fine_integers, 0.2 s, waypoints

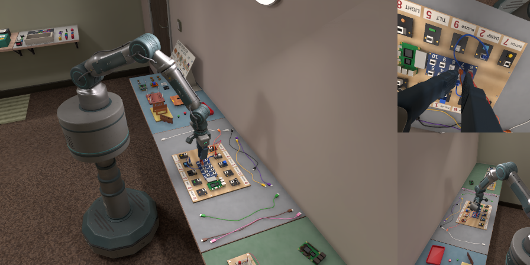R 286 -569 82, 2 0 -100, 38 92 1, 13. Base. Camera -499 -1428 1063, 54 60 -58, 73 -68 -3
28607,-56856,8216,6059,30675,58,1302,0,0,0

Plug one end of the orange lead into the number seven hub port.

28597,-56846,7750,6221,30752,56,1302,4,-21,-3
